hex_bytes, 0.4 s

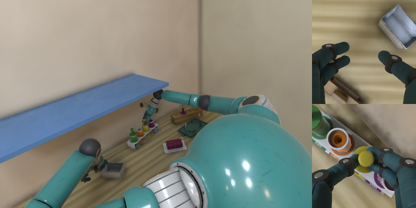R -152 629 983, -50 86 3, -3 -5 100, 6, tips 0 -12 145, 12 12 146, -12 12 146. L -351 582 534, -32 88 35, 78 3 63, 43, tips 0 30 145, 12 -30 147, -12 -29 147. Base. Camera 745, -5 45 89, 99 12 0

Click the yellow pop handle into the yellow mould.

7EE80381F7F57FA807FFF8008127E88008008008008027F3800800800800800800A97800800800800800800800800800800800800
